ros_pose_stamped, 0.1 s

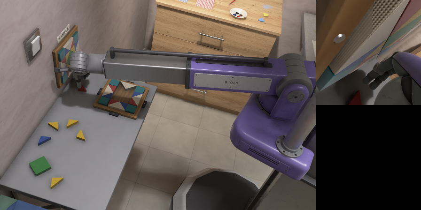R 811 225 50, 0 -1 -100, 62 -78 1, 42, tips 15 19 122, 24 76 123, 7 76 123, -8 31 78, -18 32 70. Base. Camera 68 1003 1071, 29 -62 -73, -84 -53 12
pose: {position: {x: 0.8114, y: 0.2251, z: 0.0501}, orientation: {x: 0.944, y: 0.330, z: 0.001, w: 0.004}}
gripper: {position: 0.0424}
thumb: {thumb_x: 0.0146, thumb_y: 0.0189, thumb_z: 0.1221}
index: {index_x: 0.0238, index_y: 0.0763, index_z: 0.1231}
middle: {middle_x: 0.0066, middle_y: 0.0763, middle_z: 0.1228}
ring: {ring_x: -0.0083, ring_y: 0.0312, ring_z: 0.0780}
little: {little_x: -0.0182, little_y: 0.0325, little_z: 0.0704}
base: {forward: 0.0000, left: 0.0000, turn_left: 0.000}

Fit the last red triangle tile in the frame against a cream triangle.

pose: {position: {x: 0.8134, y: 0.2265, z: 0.0485}, orientation: {x: 0.949, y: 0.315, z: 0.000, w: 0.001}}
gripper: {position: 0.0427}
thumb: {thumb_x: 0.0147, thumb_y: 0.0186, thumb_z: 0.1221}
middle: {middle_x: 0.0065, middle_y: 0.0764, middle_z: 0.1227}
ring: {ring_x: -0.0083, ring_y: 0.0311, ring_z: 0.0775}
little: {little_x: -0.0176, little_y: 0.0328, little_z: 0.0704}
base: {forward: -0.0002, left: -0.0001, turn_left: 0.000}
